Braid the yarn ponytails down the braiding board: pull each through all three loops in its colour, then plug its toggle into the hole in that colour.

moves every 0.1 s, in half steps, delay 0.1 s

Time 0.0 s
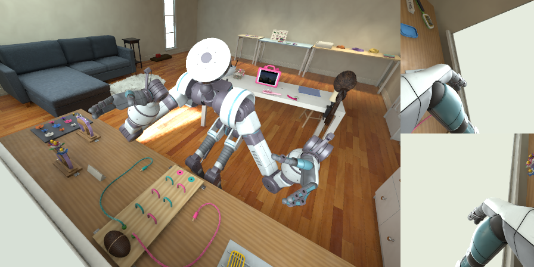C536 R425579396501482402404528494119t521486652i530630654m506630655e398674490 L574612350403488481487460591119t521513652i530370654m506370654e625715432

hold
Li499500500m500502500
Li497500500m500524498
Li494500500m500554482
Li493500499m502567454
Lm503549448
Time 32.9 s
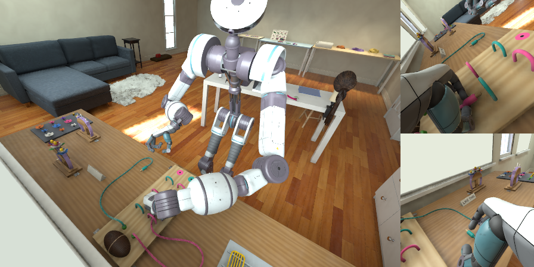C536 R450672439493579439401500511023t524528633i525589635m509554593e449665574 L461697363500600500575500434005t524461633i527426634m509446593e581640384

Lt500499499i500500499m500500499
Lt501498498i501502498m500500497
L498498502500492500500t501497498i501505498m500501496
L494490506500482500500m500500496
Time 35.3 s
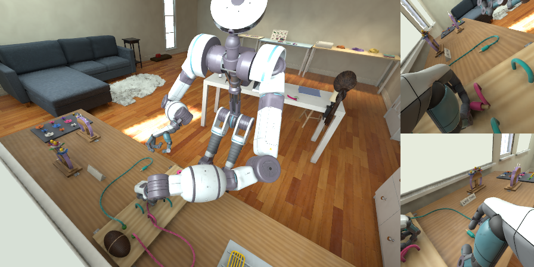C536 R450672439493579439401500511023t524528633i525589635m509554593e449665574 L448695377500600500583500444000t523454633i529438635m509445584e575643388

Lt501513501i497480501m500501509
Lt501515502i498482502m500500507
Lt501512501
Lt500504500i499496500
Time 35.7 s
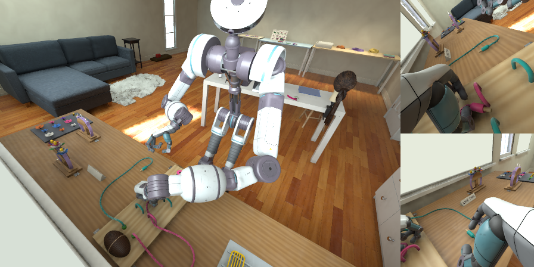C536 R450672439493579439401500511023t524528633i525589635m509554593e449665574 L448696377501600500583500444011t524464634i526420635m509446592e575643388

Lt500500499
hold
hold
L500498500
L500488500
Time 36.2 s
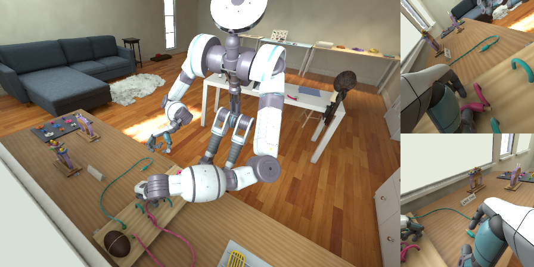C536 R450672439493579439401500511023t524528633i525589635m509554593e449665574 L448696377500600500583500444017t524468633i525416635m509446593e575643388

L500476500
L500462500
L500456500
L500460500
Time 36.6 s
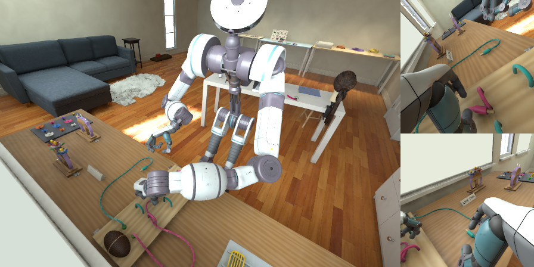C536 R450672439493579439401500511023t524528633i525589635m509554593e449665574 L448689377500600500583500444017t524468633i525416635m509446593e575642387

L500470500
L500484500
hold
hold
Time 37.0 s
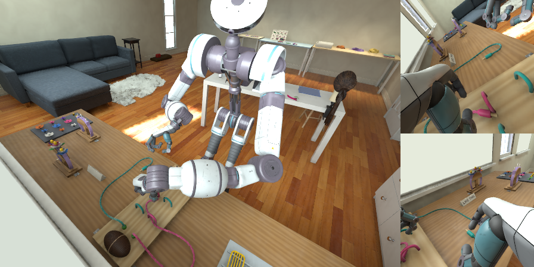C536 R450672439493579439401500511023t524528633i525589635m509554593e449665574 L448684377500600500583500444017t524468633i525416635m509446593e575640385

L502504500504508496500t500499500i500501500
L506508498508516493500t500498500i500502499
L508512497509522491500t500499500i500501500
L510516499511526489500
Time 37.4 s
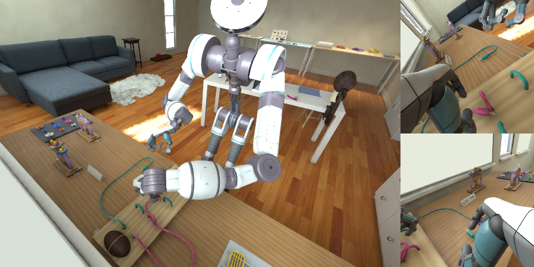C536 R450672439493579439401500511023t524528633i525589635m509554593e449665574 L449685377504600503578499438015t524467633i526417635m509446593e573639385

L510514499511526489500
L510516499511524489500
L510526501507518491500
L508534503504510496500
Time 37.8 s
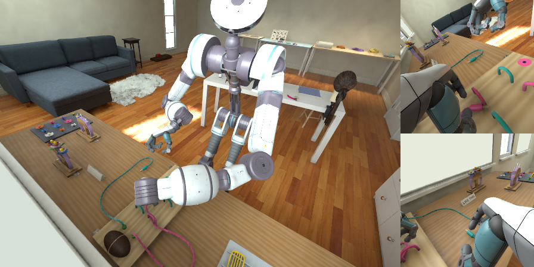C536 R450672439493579439401500511023t524528633i525589635m509554593e449665574 L452689377512599510565500424015t524466633i526417635m509446593e565636385

L508534503502504498500
L506528502t500499500i500502500
L502522502t500496500i501505500
L502522504i501505500
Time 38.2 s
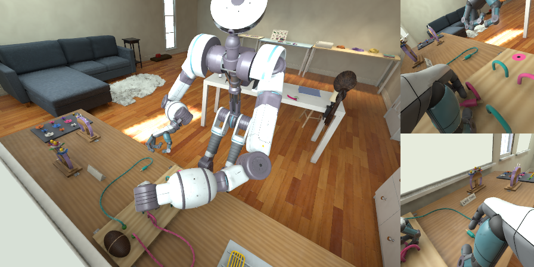C536 R450672439493579439401500511023t524528633i525589635m509554593e449665574 L453695378513598511563500422014t524466633i526418635m509446593e563638386

Lt500496500i501505500
L500506500i500505500
Li500505500
Lt499498500i500505500
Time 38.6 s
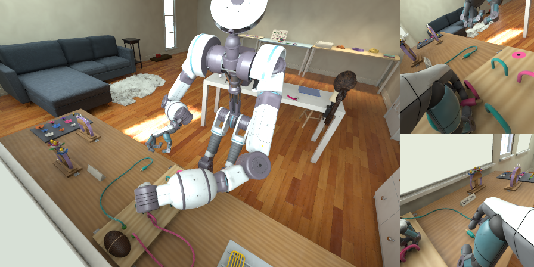C536 R450672439493579439401500511023t524528633i525589635m509554593e449665574 L453697378513598511563500422006t524462633i527425635m509446593e563638387

Lt500501500i500499500
Lt500499500i500501499m500500499
Lt500497499i500503498m500500496
L500504500t500495499i501506498
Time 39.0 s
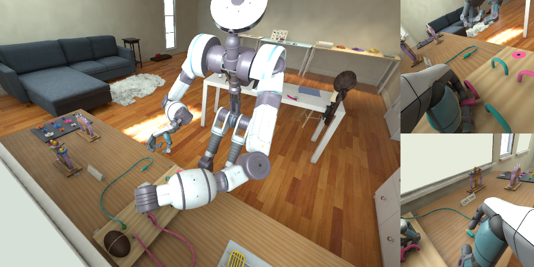C536 R450672439493579439401500511023t524528633i525589635m509554593e449665574 L453697378513598511563500422005t524461632i527426634m509445592e563639387

L494502498496494502500m500500496
L486498495494488506500t500494499i501506499m500500496
L481494491493482509500i501506498m500500496
L483492489491478511500i501505499m500500496
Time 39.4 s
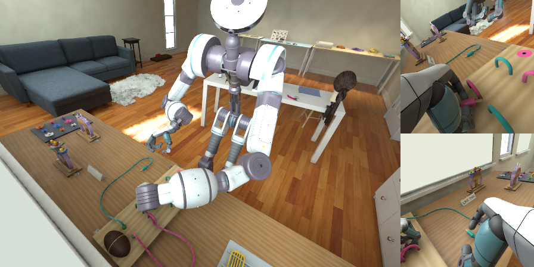C536 R450672439493579439401500511023t524528633i525589635m509554593e449665574 L451697377510599509567500426004t524460633i527428635m509445587e564639387

L485494489489476511500t501495498i501504498m500500496e536508497
L489496491489476509500t501496499i500503499m500500496
L491496493491478509500t501495498i500504498m500500496
L494498494492482507500m500500497
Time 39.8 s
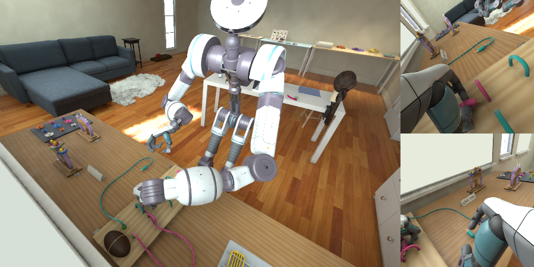C536 R450672439493579439401500511023t524528633i525589635m509554593e449665574 L448696375503600502579499439003t524460633i527428635m509445582e570641387

L496500496496490504500m500499497
Lt501498499i500502499m500499499
Lm500500501
hold
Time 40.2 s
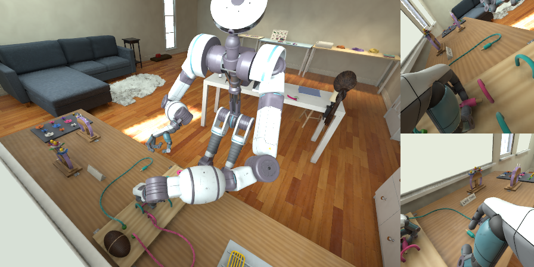C536 R450672439493579439401500511023t524528633i525589635m509554593e449665574 L447696374500600500583500444004t524460633i527428635m509444579e573642387

Lm500500502
hold
hold
L501502512
L504504526m500501501
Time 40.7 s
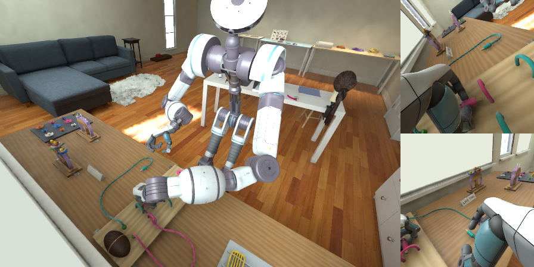C536 R450672439493579439401500511023t524528633i525589635m509554593e449665574 L447696374500600500583500444004t525461633i527428635m509444581e573642387

L509504533
L514502531m500500502
L516500529i500502499
L516502525m500500501
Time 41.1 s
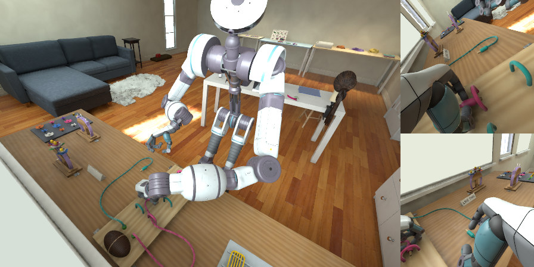C536 R450672439493579439401500511023t524528633i525589635m509554593e449665574 L449696380500600500583500444004t525461633i527428635m509445582e576644388

L509504517t500499500i500501500
L504504506t500501500i500499500m500500499
Lm500500499
Lt500501500
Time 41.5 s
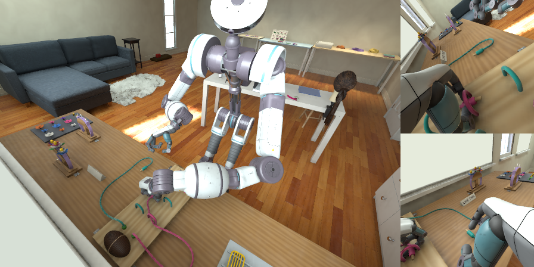C536 R450672439493579439401500511023t524528633i525589635m509554593e449665574 L451697384500600500583500444005t525461633i527427636m509445583e579646389

L500490500t500501500i500499500
L500478500t500503500i499497500
L500460498500500502500t500506500i499492500m500501502
L500448500498500502500i499491500m500501506
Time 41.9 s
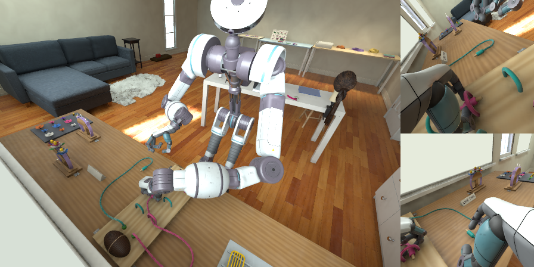C536 R450672439493579439401500511023t524528633i525589635m509554593e449665574 L451694383500600500583500444007t524463633i527426635m509445582e579645389

L500448502494500504500t500503500i499494500m500500507
L502462506490500507500t500499500m500500507
L502480504492500505500t500499500m500500505
hold
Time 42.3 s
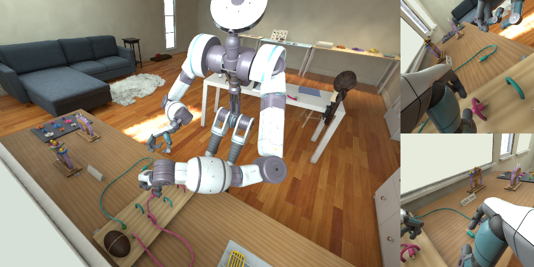C536 R450672439493579439401500511023t524528633i525589635m509554593e449665574 L451685384497600496583500444015t524467633i526417635m509446589e581643386

hold
hold
L509500507490500507500t500499500i500501500
L517500517481500513500
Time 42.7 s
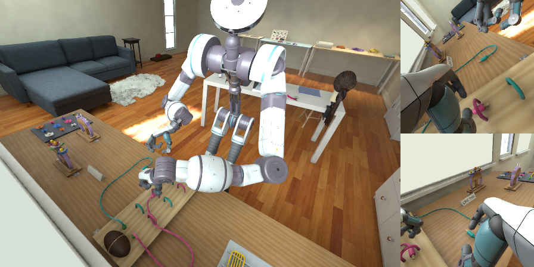C536 R450672439493579439401500511023t524528633i525589635m509554593e449665574 L451684384496600494583500444014t524466633i526417635m509446592e582643386

L524502524473500520500t500497499i501504498m500500499
L522502524470500522500t500498500i500502500m500500501
L518514523470504522500i500503499m499500500
L511522519472506522500t500501501i500499501m500500501
